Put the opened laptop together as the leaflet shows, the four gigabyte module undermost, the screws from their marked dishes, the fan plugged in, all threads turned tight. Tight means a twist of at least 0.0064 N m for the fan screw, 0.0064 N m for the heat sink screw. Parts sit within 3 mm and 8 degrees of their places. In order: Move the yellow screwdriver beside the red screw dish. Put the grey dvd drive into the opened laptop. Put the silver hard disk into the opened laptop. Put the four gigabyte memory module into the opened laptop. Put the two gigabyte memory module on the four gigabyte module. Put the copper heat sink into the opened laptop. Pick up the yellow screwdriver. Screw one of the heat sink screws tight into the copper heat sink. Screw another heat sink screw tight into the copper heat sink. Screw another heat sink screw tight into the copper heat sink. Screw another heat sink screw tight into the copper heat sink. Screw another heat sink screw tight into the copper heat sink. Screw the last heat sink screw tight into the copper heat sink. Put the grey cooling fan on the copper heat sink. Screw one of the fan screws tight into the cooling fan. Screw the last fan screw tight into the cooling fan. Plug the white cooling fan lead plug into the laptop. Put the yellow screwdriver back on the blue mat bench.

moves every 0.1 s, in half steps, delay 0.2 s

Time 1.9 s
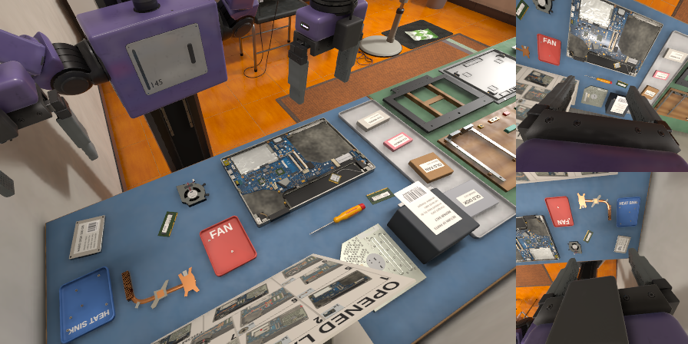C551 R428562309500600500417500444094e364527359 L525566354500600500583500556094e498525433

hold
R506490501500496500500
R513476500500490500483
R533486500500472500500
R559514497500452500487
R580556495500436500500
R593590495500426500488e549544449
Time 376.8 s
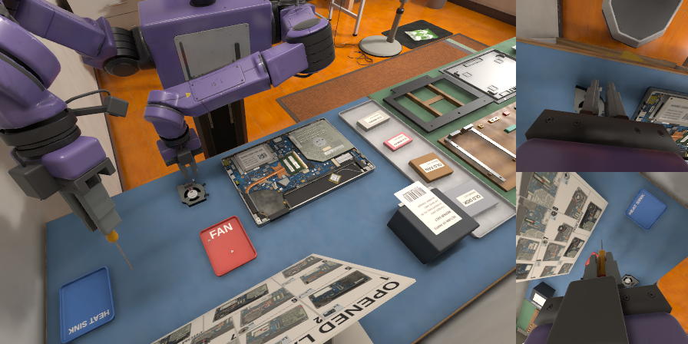C551 R443578296509595472407519532016e386529377 L448639365500600500588500547015e526566392

hold
L500500500500500500497
L500500500500500500497
hold
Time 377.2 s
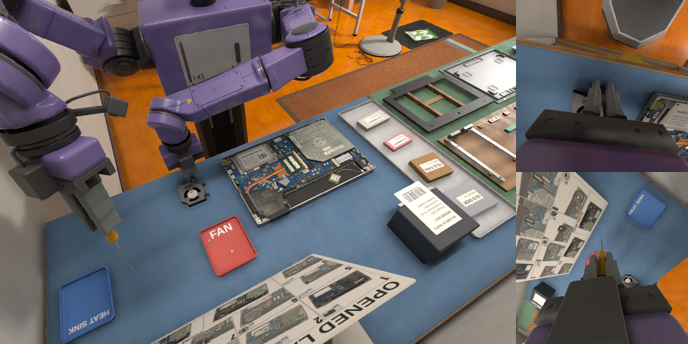C551 R443578296509595472407519532016e386529377 L448642365500600500588500547011e525567392

L500500500500500500497
hold
hold
L501500502500502500500
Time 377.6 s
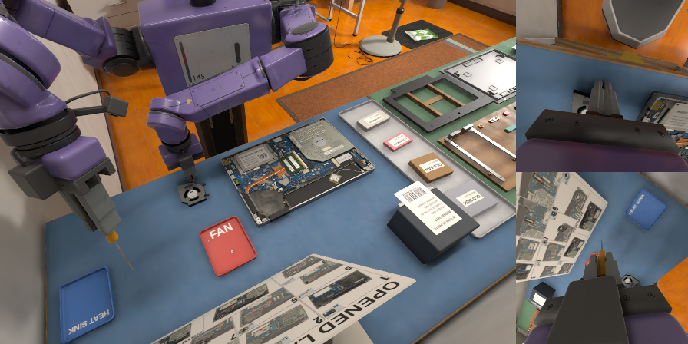C551 R443578296509595472407519532016e386529377 L448642365500600500588500547004e525567392

L501498502500514500500e507508499
L502498503500530500506
L505498503500556500500e513524497
L508498504500576500500
L510498503500594500500e518536496
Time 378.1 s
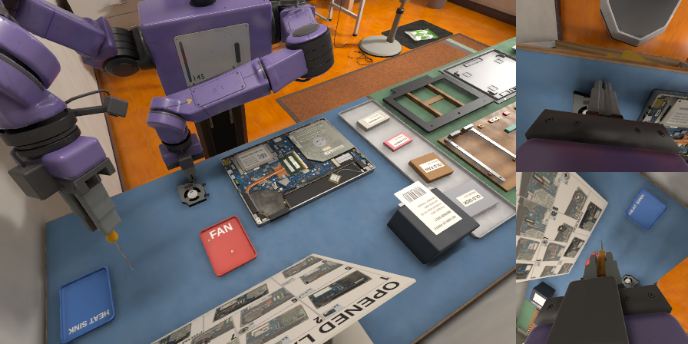C551 R443578296509595472407519532016e386529377 L448642366500600500592500539004e526568392

L511498501500604500500e518540496
L512500499500610500500e522544498
L510500497500610500500e517542499
L509502495500606500500e516540500
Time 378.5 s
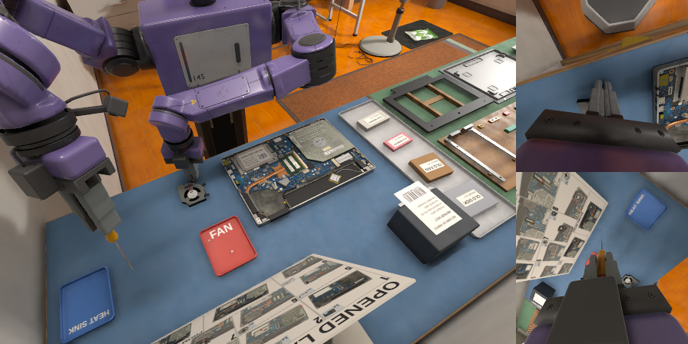C551 R443578296509595472407519532016e386529377 L450641366500600500600500492004e528573391

L508502494500596500500e510536500
L506502495500578500500e508528501
L506502495500558500510e506520501
L503500498498534501509e503514500
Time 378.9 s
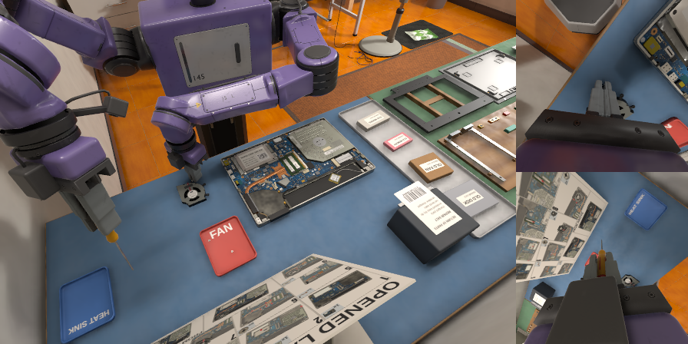C551 R443578296509595472407519532016e386529377 L451642365500600501581500441004e530579391

hold
L500500500
L500500500500502500500
hold
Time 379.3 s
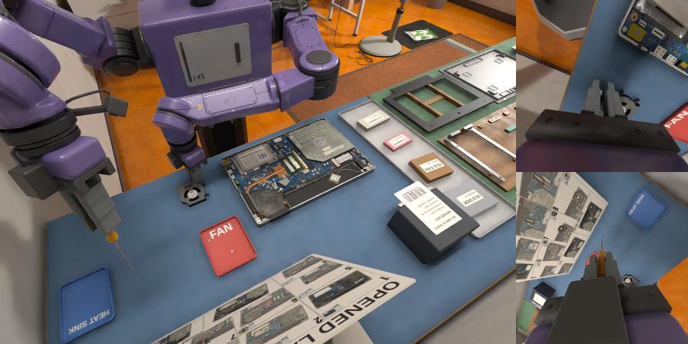C551 R443578296509595472407519532016e386529377 L452642365500600500568500426013e531582391

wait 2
L500492500
L500486500
L500480500
L500480500499500498506
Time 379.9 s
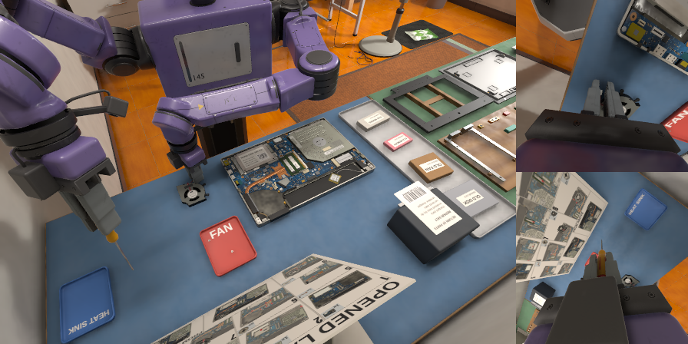C551 R443578296509595472407519532016e386528377 L452642365500600500567500426013e531582391

L499472496499502498500
L499464488500506500524
L497458480500512500500e489486499
L495456471500516500524e483490498
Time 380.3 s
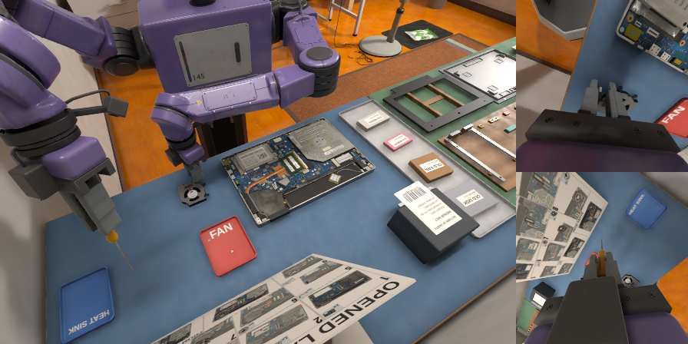C551 R443578296509595472407519532016e386528377 L451639365500600500567500426019e531579391

L494462464500520500500
L494464457500522500521
L493472452500524500500
L491480453500524500500
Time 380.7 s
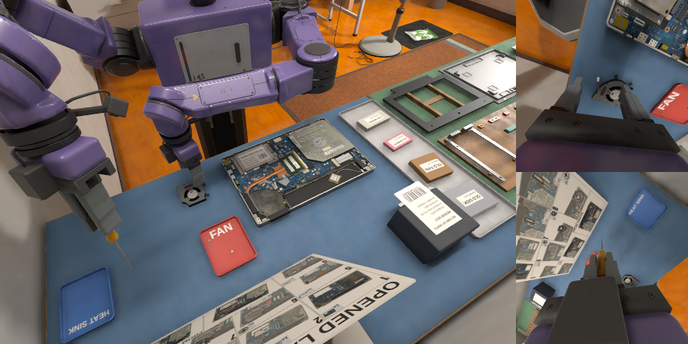C551 R443578296509595472407519532016e386529377 L451632361500600500561500421067e529577391

L492498458500522500500
L494514464500518500500
L497528477e486528498
L499530488
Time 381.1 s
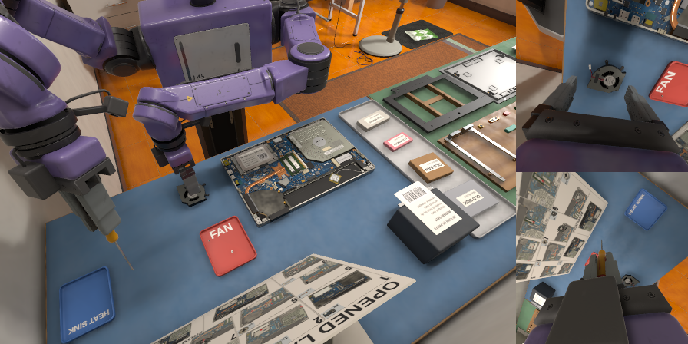C551 R443578296509595472407519532016e386529377 L450629354500600500551500414088e525577390

L499524496
hold
hold
hold
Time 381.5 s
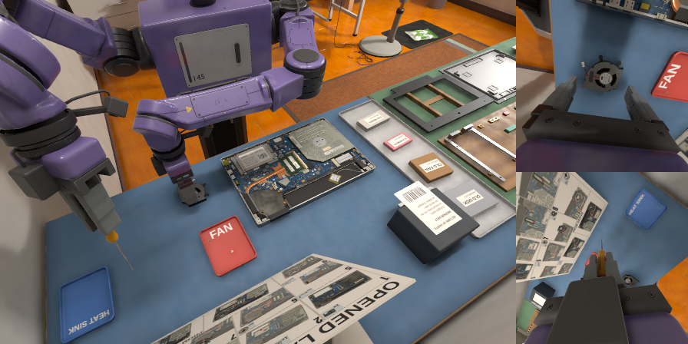C551 R443578296509595472407519532016e386529377 L449633351500600500547500412088e523581390

hold
L500510500
L498522501
L500530503
L498532501
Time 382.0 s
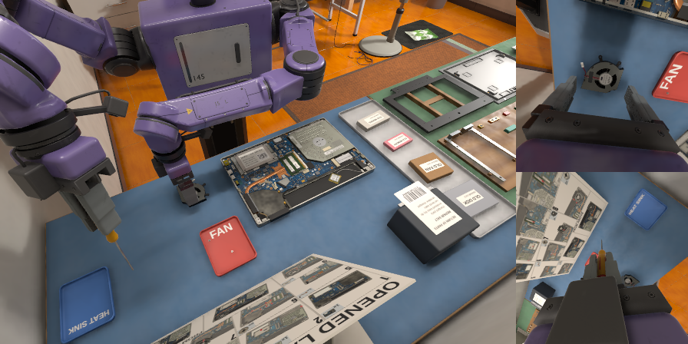C551 R443578296509595472407519532016e386529377 L449634351500600500547500412088e523581390

L500530503
L500526500
L500518500498502501500e500518500
hold
